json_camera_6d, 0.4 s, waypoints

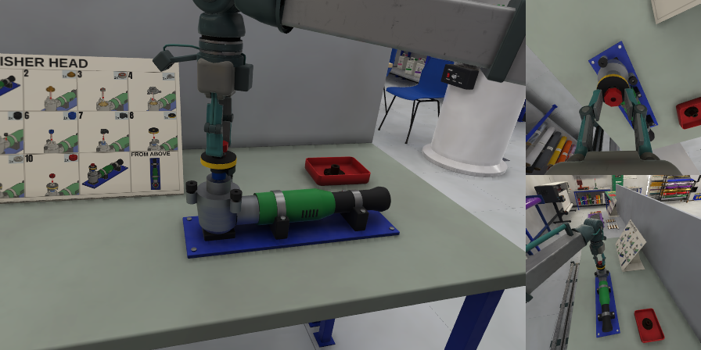R -72 -54 598, -7 90 44, 19 -42 89, 36. Base. Camera 403, 7 -90 -44
{"arm": {"position": [-0.072, -0.054, 0.598], "rotation": [-0.979, -0.147, 0.142, 0.192, -0.420, 0.887], "gripper": 0.036}, "base": [0.000, 0.000, 0.000]}

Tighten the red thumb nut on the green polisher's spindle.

{"arm": {"position": [-0.071, -0.055, 0.598], "rotation": [-0.990, -0.115, 0.076, 0.119, -0.431, 0.895], "gripper": 0.000}, "base": [-0.001, 0.000, 0.000]}
